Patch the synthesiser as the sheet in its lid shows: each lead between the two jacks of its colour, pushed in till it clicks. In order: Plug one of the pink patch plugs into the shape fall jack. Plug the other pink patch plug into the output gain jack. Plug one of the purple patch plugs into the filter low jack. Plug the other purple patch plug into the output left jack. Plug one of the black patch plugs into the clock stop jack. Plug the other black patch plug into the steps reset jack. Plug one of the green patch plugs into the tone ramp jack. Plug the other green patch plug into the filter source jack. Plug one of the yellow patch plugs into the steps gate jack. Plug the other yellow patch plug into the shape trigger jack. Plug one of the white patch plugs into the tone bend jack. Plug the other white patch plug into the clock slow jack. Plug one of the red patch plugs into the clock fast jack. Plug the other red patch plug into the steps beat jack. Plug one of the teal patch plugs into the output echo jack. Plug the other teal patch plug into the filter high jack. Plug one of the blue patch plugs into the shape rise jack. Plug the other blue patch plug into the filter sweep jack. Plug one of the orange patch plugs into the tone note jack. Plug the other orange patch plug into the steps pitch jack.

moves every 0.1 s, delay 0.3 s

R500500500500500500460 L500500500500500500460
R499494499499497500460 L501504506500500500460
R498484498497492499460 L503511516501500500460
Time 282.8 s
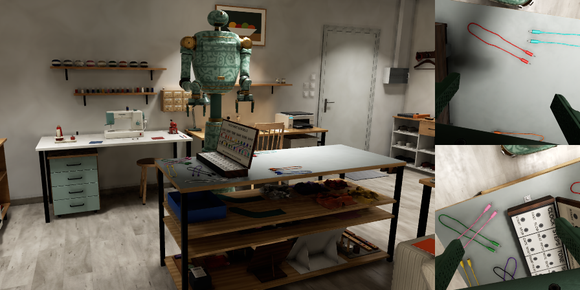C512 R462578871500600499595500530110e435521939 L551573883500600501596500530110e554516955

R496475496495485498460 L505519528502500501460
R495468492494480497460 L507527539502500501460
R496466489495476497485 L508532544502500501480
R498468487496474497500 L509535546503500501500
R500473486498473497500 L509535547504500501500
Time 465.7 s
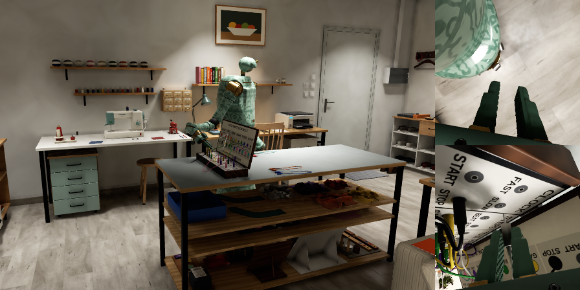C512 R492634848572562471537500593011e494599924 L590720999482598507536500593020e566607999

R500505500
R500504500
R500504500
R500505500
R499505500
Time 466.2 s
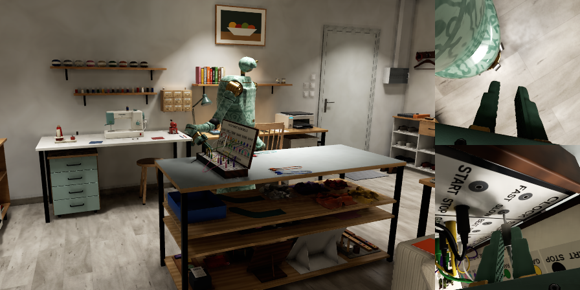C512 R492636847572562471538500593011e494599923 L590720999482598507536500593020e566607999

R499506500
R499507500
R499508500
R499508500
R500509500
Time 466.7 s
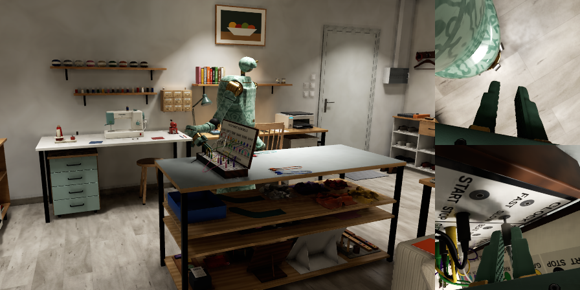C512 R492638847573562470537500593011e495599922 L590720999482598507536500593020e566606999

R500511500
R499501499500500500500
R499500499501500501500
hold
hold
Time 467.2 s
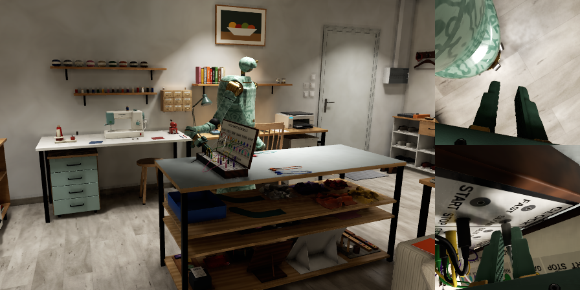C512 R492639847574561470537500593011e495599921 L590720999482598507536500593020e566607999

hold
hold
R499502500500500502500
R500505500
R499506500
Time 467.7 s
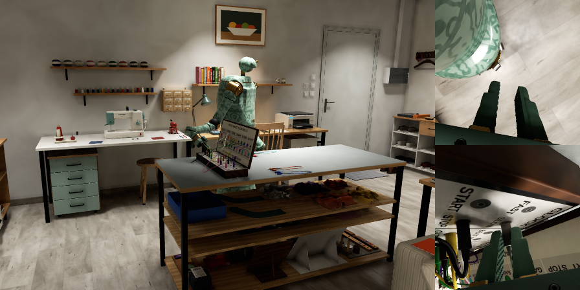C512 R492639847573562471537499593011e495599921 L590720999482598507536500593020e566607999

hold
hold
R499504500
R499503500501501502510
R499502500501501501506
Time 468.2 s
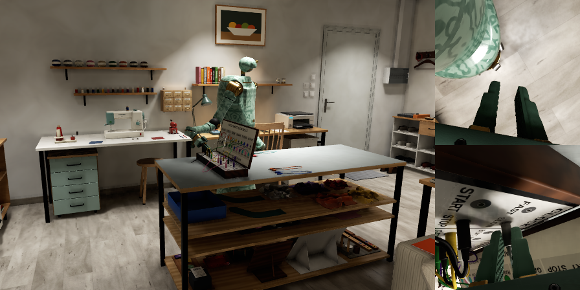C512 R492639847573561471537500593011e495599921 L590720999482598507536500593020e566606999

R500499499500500502500
R500495500502500506500
R500492501504500510500
R500490501506500512500
R499491501506500512500
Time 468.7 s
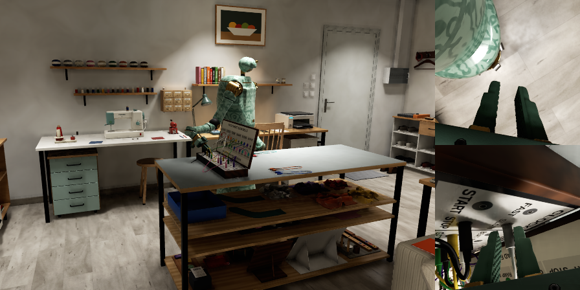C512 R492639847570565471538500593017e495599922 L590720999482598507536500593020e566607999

R499494500503500508500
hold
hold
R500500500500500499483
hold
